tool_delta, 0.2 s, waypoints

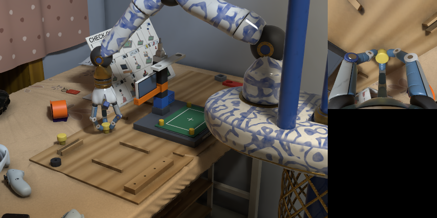R -210 789 1582, 0 100 0, -95 0 32, 26, tips 0 -21 146, 18 10 146, -18 10 146. Base. Camera 829, 0 42 91, 100 1 0

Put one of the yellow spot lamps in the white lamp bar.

R500500497500500500485t500508497i490494496m511494496 B500500500
